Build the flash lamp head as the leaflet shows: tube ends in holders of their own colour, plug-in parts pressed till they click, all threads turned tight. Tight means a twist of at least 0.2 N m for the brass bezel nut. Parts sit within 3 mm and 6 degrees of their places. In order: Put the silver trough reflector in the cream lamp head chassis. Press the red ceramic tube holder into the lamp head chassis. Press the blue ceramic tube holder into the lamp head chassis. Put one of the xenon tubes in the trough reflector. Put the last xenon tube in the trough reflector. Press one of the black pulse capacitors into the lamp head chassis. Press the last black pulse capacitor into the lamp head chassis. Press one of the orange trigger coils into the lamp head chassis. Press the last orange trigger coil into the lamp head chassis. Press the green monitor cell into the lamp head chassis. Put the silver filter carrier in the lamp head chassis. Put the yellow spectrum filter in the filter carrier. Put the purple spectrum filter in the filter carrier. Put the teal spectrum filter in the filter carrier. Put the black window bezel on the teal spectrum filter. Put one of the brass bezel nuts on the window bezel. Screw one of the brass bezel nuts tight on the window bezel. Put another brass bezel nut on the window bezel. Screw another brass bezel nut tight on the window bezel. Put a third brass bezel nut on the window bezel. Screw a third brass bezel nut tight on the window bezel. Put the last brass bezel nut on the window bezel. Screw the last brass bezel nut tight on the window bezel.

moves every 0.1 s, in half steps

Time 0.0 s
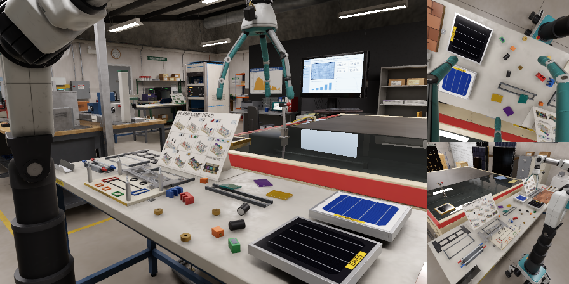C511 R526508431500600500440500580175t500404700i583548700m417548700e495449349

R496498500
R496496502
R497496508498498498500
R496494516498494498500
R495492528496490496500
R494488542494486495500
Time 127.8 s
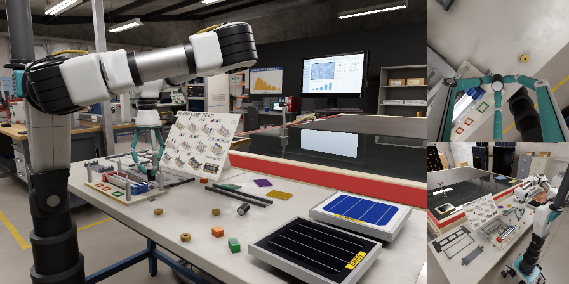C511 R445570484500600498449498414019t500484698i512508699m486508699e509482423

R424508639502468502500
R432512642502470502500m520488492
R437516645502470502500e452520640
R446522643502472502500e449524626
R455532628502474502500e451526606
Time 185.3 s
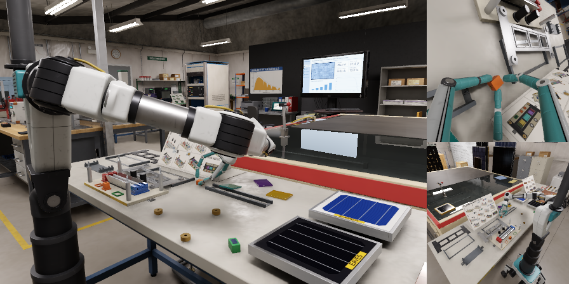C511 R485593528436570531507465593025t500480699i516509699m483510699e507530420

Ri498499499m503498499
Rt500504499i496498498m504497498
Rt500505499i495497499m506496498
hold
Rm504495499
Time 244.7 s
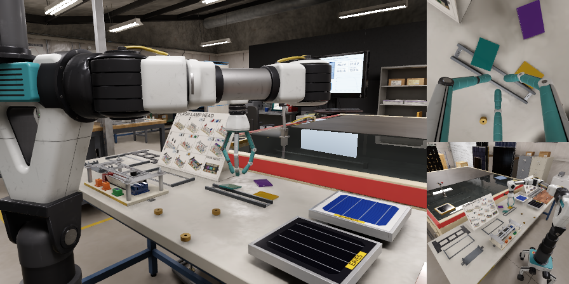C511 R517576498501600500577499436034t500475699i520512699m480512699e548502415

hold
hold
R496498498m499500500
hold
hold
R517502496500492500500
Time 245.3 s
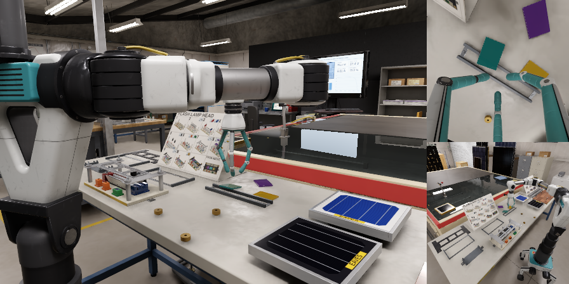C511 R515576498500600500576500435039t500474699i522513699m477513699e548502416

R539506492500482500500t500497500i503501500m497502500
R576514487500468500500t500491500i508504500m493505500
R602520484500456500500t500486500i512507500m488507500
R618524482500448500500t500484500i515509500m486508500
R621524480502446500500t500483500i515509500m485509500
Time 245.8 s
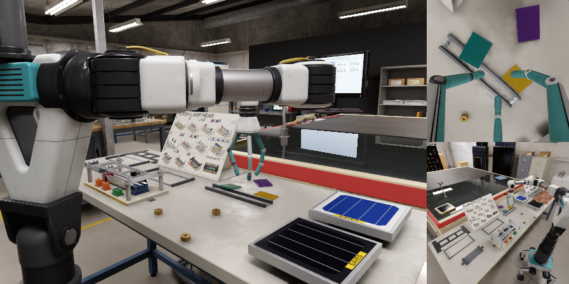C511 R530579496500600499588500453067t500460699i534520699m466520699e550503410

R602520482502454500500t500485500i514508500m486508500
R578514486502466498500m491505500
R545506492500480498500t500496500i504502500
R520500496500490498500
R504498498
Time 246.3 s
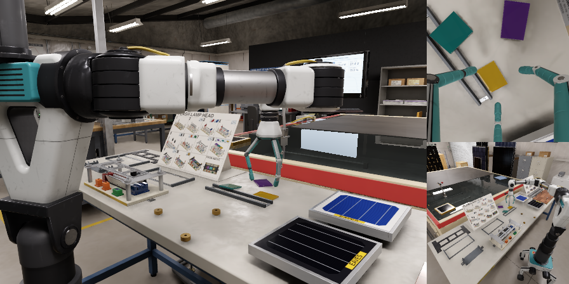C511 R545582494500600500597500474097t500445699i547527699m453527700e551504405

hold
hold
hold
R496504500
R496514500
R496528502
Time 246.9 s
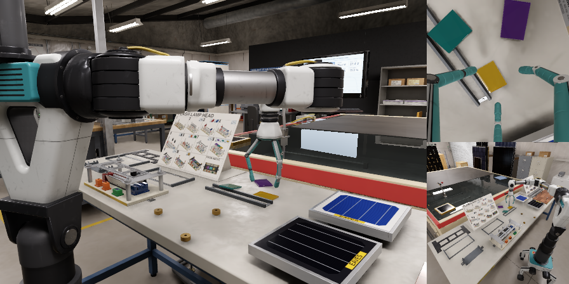C511 R545584494500600500597500475097t500445699i547527699m453527700e551505405

R496540502
R496548502
R496548500
R496542500
R496530498
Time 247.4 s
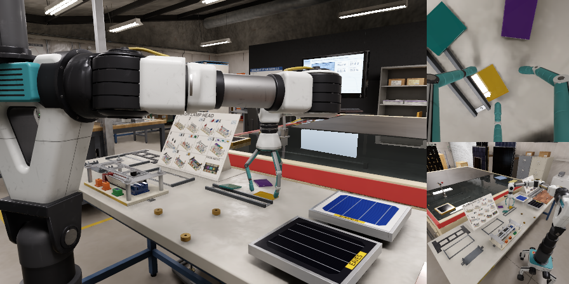C511 R545593495500600500597500475097t500445699i547527699m453527700e551508406

R498516500
R498506498
hold
Rt500503500i497499500m502499500
Rt500509500i493496500m507496500
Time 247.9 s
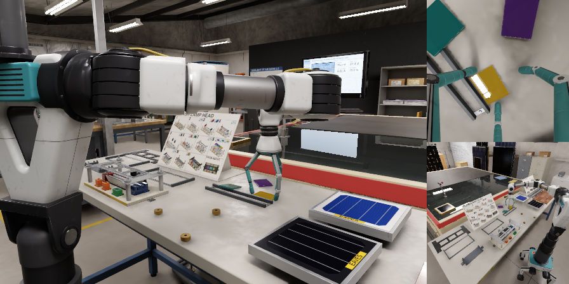C511 R545595495500600500597500475096t500445699i547527699m453527700e551509406

Rt500512500i490494500m510494500
Rt500512500i490494500m510494500
Rt500501500i499499500m502498500
Rt500504499i496498499m507494499
Rt500505499i496498499m508494499
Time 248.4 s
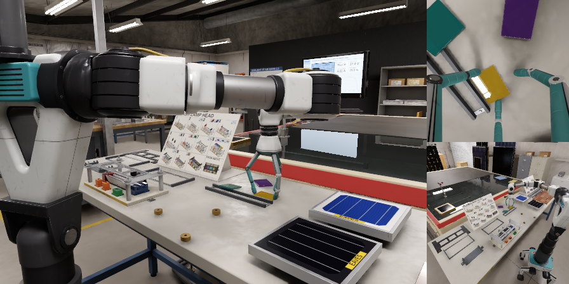C511 R545595495500600500597500475077t500454699i537521699m460524699e551509406

Rt500509499i492496499m510493499
R496500500t500510499i492495499m511492499
Rt500510499i493496499m511492498
Rm510491499
hold
hold
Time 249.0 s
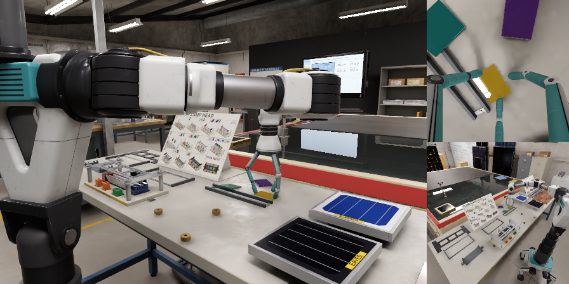C511 R545594495500600500597500475065t500458699i526515698m464525699e551509406

R507500507e499496508
R517500516
R524500524
R524500526
R516500518t500503500i505503501m505493499
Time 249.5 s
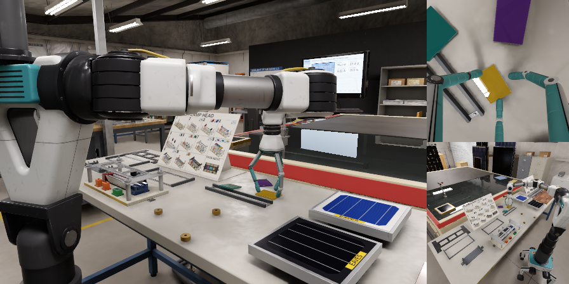C511 R548594498500600500597500475065t500458699i526515698m464525699e550508410

Rt500494501i514508502m496498500
Rt500488501i520511502m490502501
Rt500487501i516509501m488503501
Rt500489500m491504500
Rt500493500m497501500
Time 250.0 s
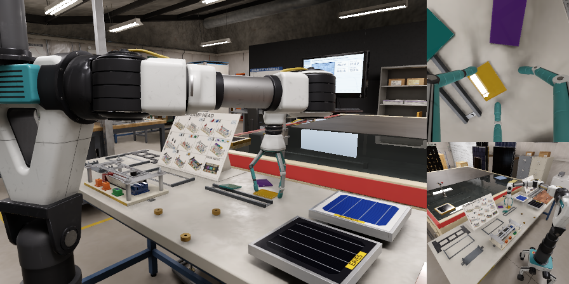C511 R549594499500600500597500475097t500444700i547527700m452527700e550508410

hold
Rt500497500
Rt500499500
hold
Rt500501500
hold
Rt500502500
hold
R496496500t500502500
R496488500t500503501
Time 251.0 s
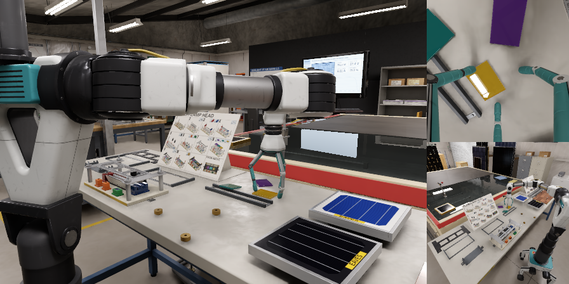C511 R549594499500600500597500475098t500443699i547527700m452527700e550508410

R494480499500506498500
R490476499500514498500t500502500
R482480496500528500500
R474490495500544500500t500499500
R468504495500554500500t500505500i495497500m505498500
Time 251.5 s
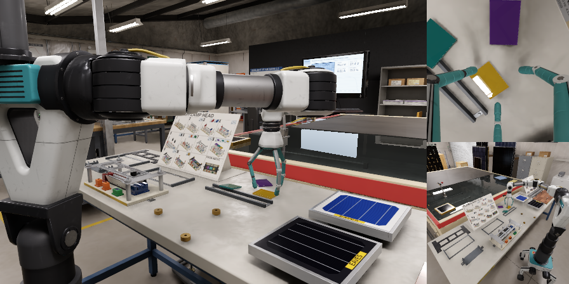C511 R547592499500600500593500463097t500446700i547527700m452527700e550507410

R466514497500558500500t500510500i490495500m509495500
R470516497500552500500t500501500i499499500m501500500
R476514498500540500500t500505499i493496499m507496499
R482510496500528500500t500503500i498499500m502499500
Rt500510500i492495500m508495500
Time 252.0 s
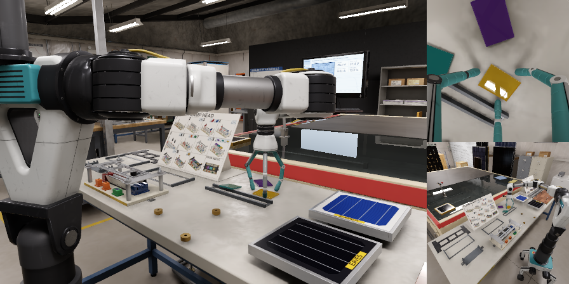C511 R543594499500600500577500436081t500452699i540523699m459524700e550508410

Rt500512500i490494500m510494500
Rt500512500i490494500m510494500
Rt500512500i490494500m511494500
Rt500501499i497499499m504498499
Rt500504499i491495498m509495498
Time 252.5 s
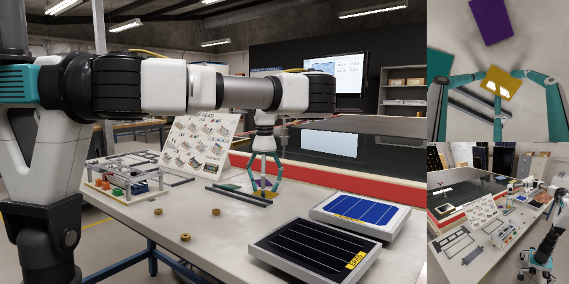C511 R542595498500600500574500433060t500465699i532518700m467518700e550509410

Rt500507498i487493497m513493497
Ri487494497
Rt500505499i491497498m510496498
hold
Rt500501500i492497499m508497498
Rt500502500i491497499m509496498
hold
R496500500i491497498
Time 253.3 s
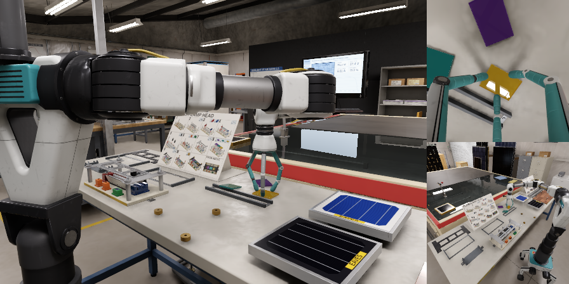C511 R542594498500600500574500433051t500471698i529515699m470515699e550508410

R492484499
R484466500
R456444502
R425432503
R389430507e491476527
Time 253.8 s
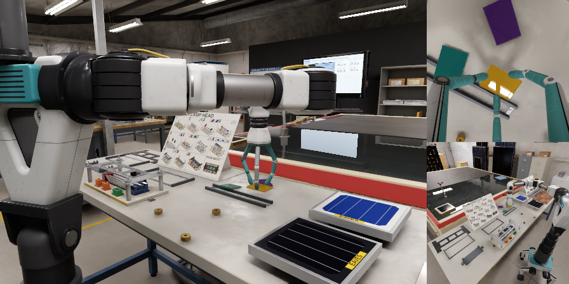C511 R535587499500600500574500433051t500471698i529515699m470514699e550506410

R366434509e488476537
R352442510498502500500e483480549
R348448509e481482554
R346452509
R344454511
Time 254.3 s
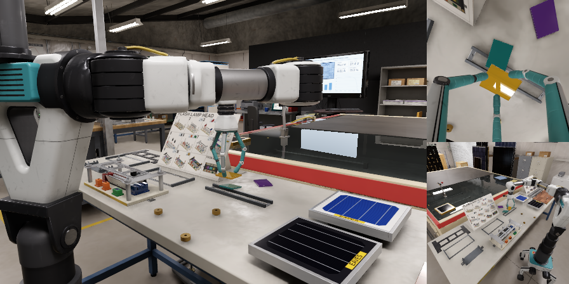C511 R506576501500600500573500432051t500471698i529515699m470514699e546502420

R342458511
R340460510
R340464510
R340466508e445486585
R342468511500502502500e439482584
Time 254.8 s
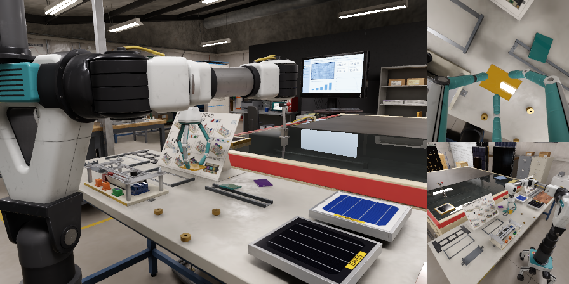C511 R478570503500600499573499432051t500471698i529515699m470514699e537499437

R340470510
R340472510
R340476510
R340482510
R344490509
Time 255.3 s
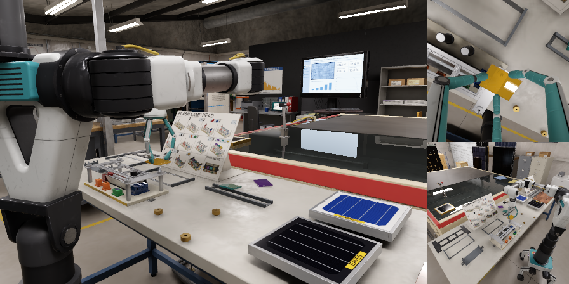C511 R444565505500600499573500431051t500471698i529515699m470514699e520496456

R361502506502502500500
R385516505
R423530502
R456536502
R480528500
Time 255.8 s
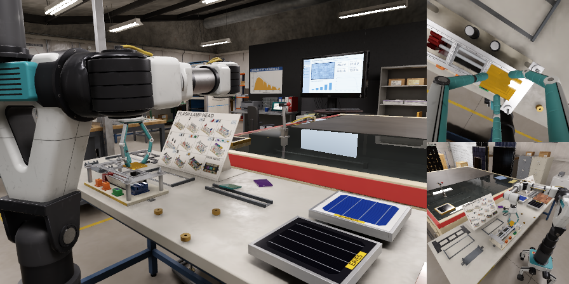C511 R425569506500600500572500431051t500471698i529515699m470514699e505497466

hold
hold
hold
hold
R498504500
R498512500
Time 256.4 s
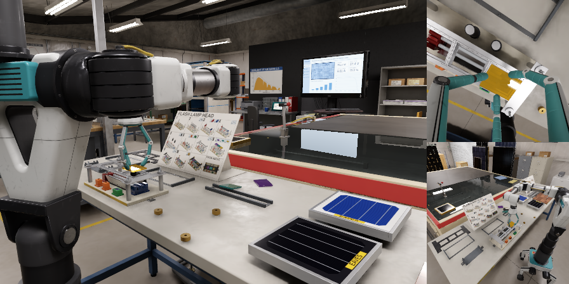C511 R425571506500600500572500431051t500471698i529515699m470514699e505499467

R498516498500498502500
R498518498
R498514498
R498512498
hold
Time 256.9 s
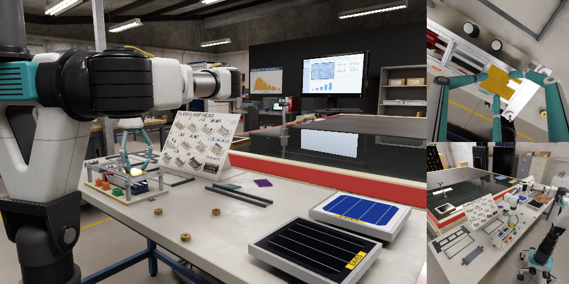C511 R425574506499600500573501431051t500471698i529515699m470514699e505501466

hold
hold
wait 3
R498492500
R498484500
R496474500
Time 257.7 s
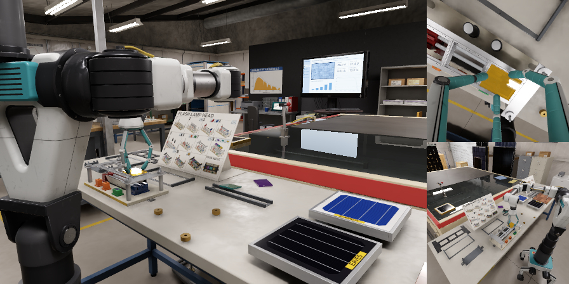C511 R425573506498600500573501431051t500471698i529515699m470514699e505501466

R496470498
R496476498
R498482498
hold
hold
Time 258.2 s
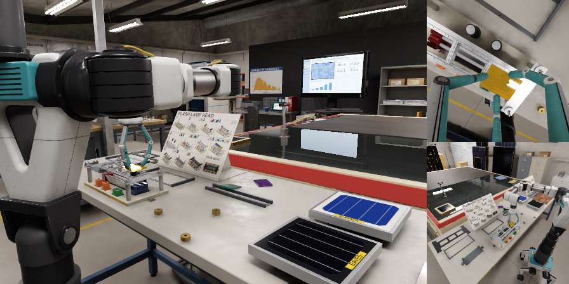C511 R425570506499600500573501431051t500471698i529515699m470514699e505499466

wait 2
R498506500500500498500
R498512500
R498516500
R498514500
R498514500
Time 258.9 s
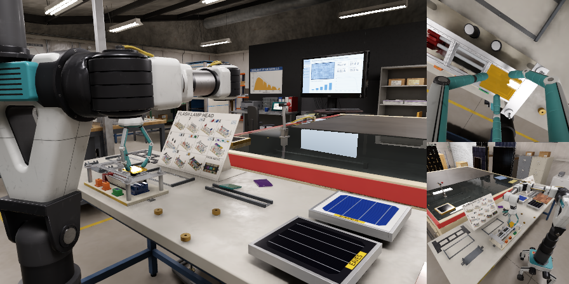C511 R425572506499600500573500431051t500471698i529515699m470514699e505500467

R498512498
hold
R498504498
hold
hold
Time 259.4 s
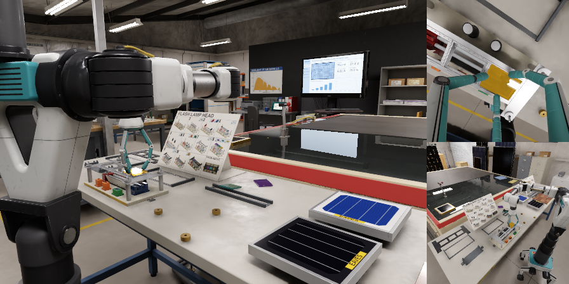C511 R425574506499600500573500431051t500471698i529515699m470514699e505501466

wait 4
R496500500
hold
hold
Rt500501500i492498499m509498499
Rt500497501i497500500m504501500
Rt500492501i502503501m499504500
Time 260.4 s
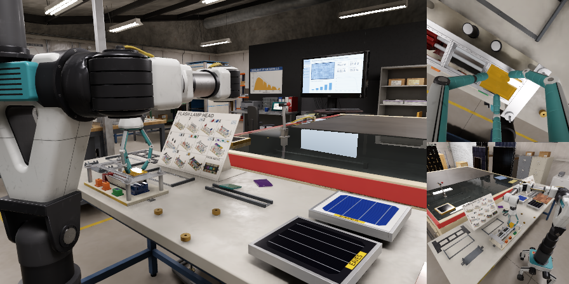C511 R425574506499600500573500431051t500471698i529515699m470514699e505501467

Rt500491501i504505501m497505500
R498500498498498500500t500493500i505505501m496505500
Rm497502500
R498498498t500499500i501501500
hold
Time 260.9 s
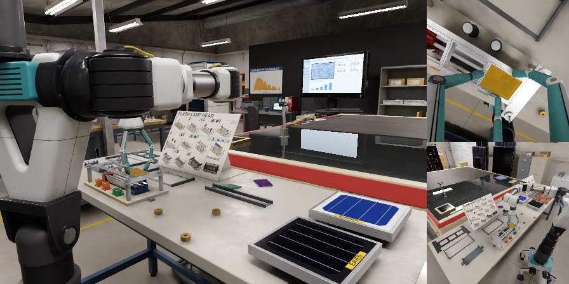C511 R425574506499600499573500432065t500461699i534520700m466520699e505501467

hold
Ri500499500
hold
hold
R496498498
hold
R494498495
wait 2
R496498498
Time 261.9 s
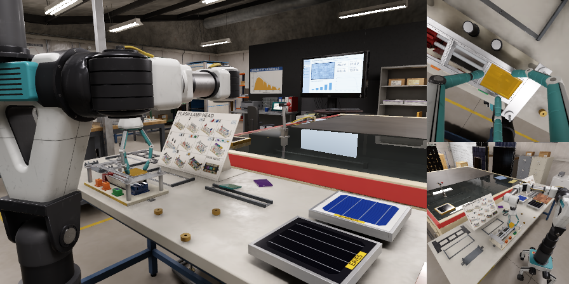C511 R425574506499600499573500432065t500461699i534519700m466520699e505501467

hold
hold
R496498498
hold
R494500495
hold
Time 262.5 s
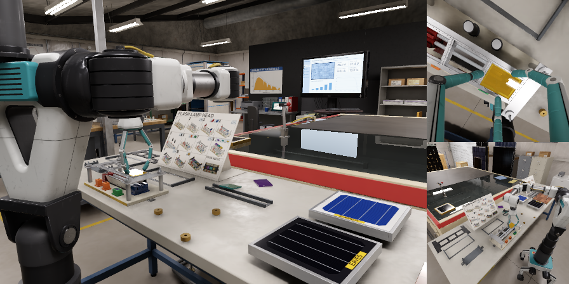C511 R424574506499600499573500432065t500461699i534519700m466520699e504501467

hold
hold
hold
R502482500500502500500
R510466501t500497500i502502500m497501500
R538456506500508498500t500496500i504503500m496502500
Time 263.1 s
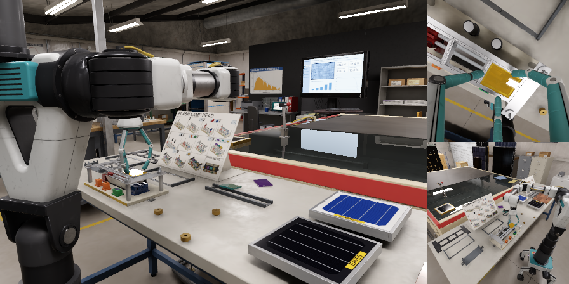C511 R425573505499600499573500432066t500461699i534519700m466520699e505500467

R567458511500512498500t500496500
R605468518500518500500
R632480523500520500500
R648490525500522500500e587494432
R654498527500524498500
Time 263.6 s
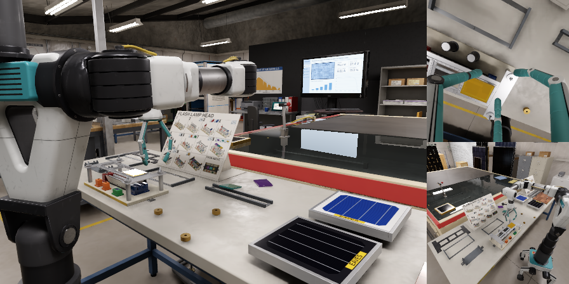C511 R445567509499600499565500424073t500457699i537522700m463521699e518498458

R654502527500524498500
R654506527500526498500
R656510527500526498500
R656512526500526498500
R656514526500524498500
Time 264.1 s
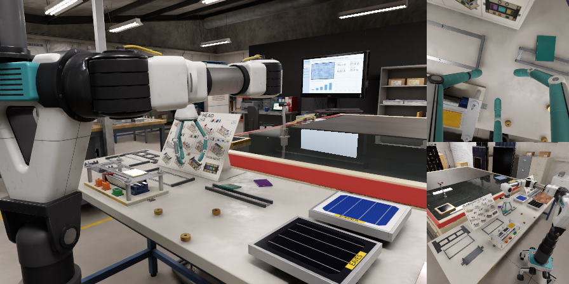C511 R477569516500600499551499414073t500457699i537522700m463521699e531498445

R654514525500524498500
R654516527502524498500
R654518527502524498500
R654520527502526498500
R654520525500526498500
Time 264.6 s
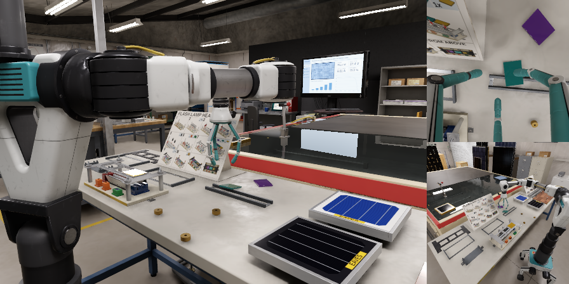C511 R508572522500600499535500406074t500457699i537522700m463521699e537501437

R654522527500526498500
R652524527500524498500
R642528524502522498500
R625530520502520498500
R593532515502516498500
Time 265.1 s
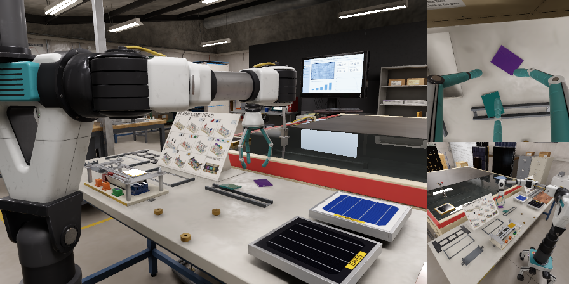C511 R538578528499600499519499402074t500457699i537522700m463521699e536503438

R560532508
R530524503
hold
hold
hold
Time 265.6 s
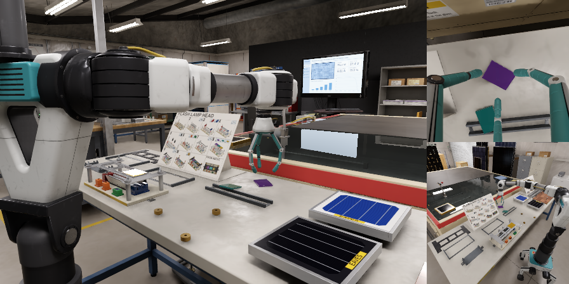C511 R546583529500600500515500401074t500457699i537522700m463521699e535505440

hold
R498504500
R496512500
R496526500
R496538500500500498500
R496546500
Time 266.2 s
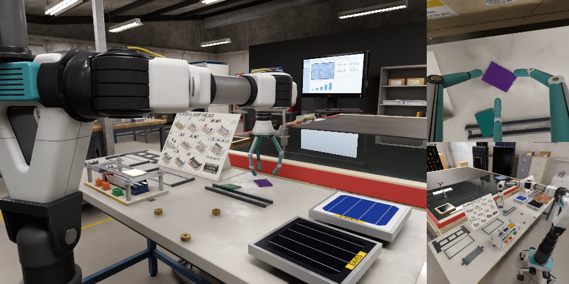C511 R546587529500600500515500401074t500457699i537522700m463521699e535507440

R496548500
R496540500
R496530498
R496516498
hold
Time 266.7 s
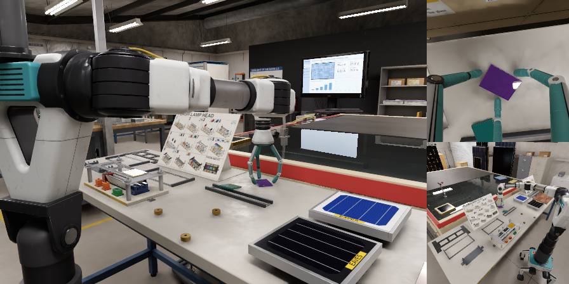C511 R546595529501600500515500401074t500457699i537522700m463521699e534511441

hold
Rt500503500i498498500m502499500
R498498498t500508500i493496500m507496500
Rt500512500i490494500m510494500
Rt500512500i489494500m510494500
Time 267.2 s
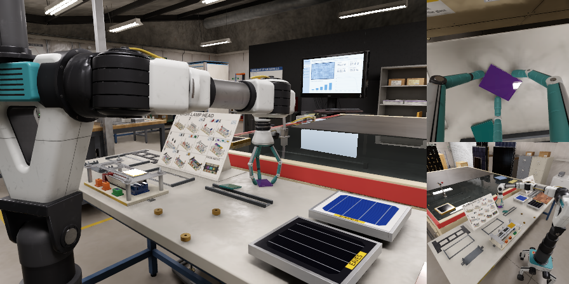C511 R546595529501600500515500401062t500464700i533519700m467519699e534511441

Rt500501500i498499500m502499500
Rt500503499i492496498m507496499
Rt500504498i490495497m509495498
Rm509496498
Rt500505499i492496498m510497498
Rt500506499i492497499m511496498
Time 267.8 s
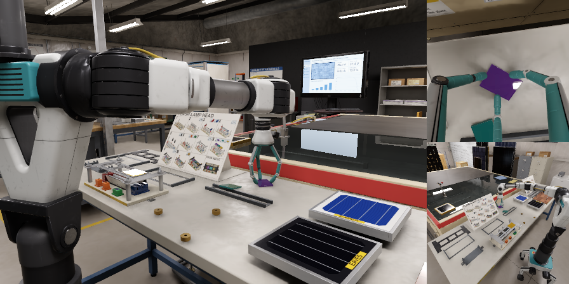C511 R546595529501600500515500401053t500468698i530516699m470516699e534511441

Rt500506500i490495499m510496499
Rt500506499i489495498m511495498
hold
R496492498i488495498m511495498
R494472497
R480448494500498500500
R459424486500496500500e516462481
